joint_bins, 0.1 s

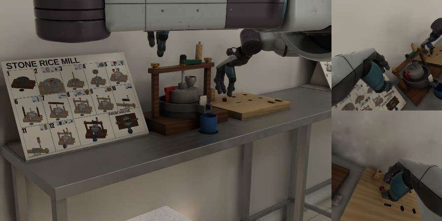R joints 97 57 -80 105 41 -68 67, 796 -293 77, 4 -2 -100, 98 -19 4, 31, tips 22 32 154, 34 83 155, 9 84 154. L joints 113 76 -82 137 50 -45 55, 634 189 305, 35 -24 -91, -84 36 -41, 40, tips 22 -28 153, 34 -89 155, 9 -88 154. Torso joints 432. Base. Camera -373 957 419, 76 -60 -25, -62 -78 0

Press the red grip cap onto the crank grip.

128 128 128 128 128 128 128 66 128 128 128 128 128 128 128 128 128 128 128 128 128 128 128 128 86 128 128 128 128 128 128 128 128 128 128 128 128 128
